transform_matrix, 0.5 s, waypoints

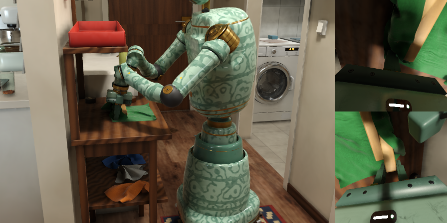R 501 -61 859, 41 4 -91, 91 6 41, 28. L 525 92 795, 18 0 -98, -98 -1 -18, 0. Base. Camera 572 1622 1324, -17 -93 -31, -98 18 0
right matrix: -0.070 0.909 0.411 0.501 0.997 0.057 0.044 -0.061 0.016 0.413 -0.910 0.859; gripper: 0.028
left matrix: 0.010 -0.983 0.182 0.525 -1.000 -0.011 -0.004 0.092 0.006 -0.182 -0.983 0.795; gripper: 0.000
base: 0.000 0.000 0.000

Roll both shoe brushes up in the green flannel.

right matrix: -0.069 0.909 0.410 0.502 0.998 0.059 0.038 -0.061 0.011 0.412 -0.911 0.857; gripper: 0.018
left matrix: 0.011 -0.983 0.181 0.526 -1.000 -0.012 -0.004 0.092 0.006 -0.181 -0.983 0.793
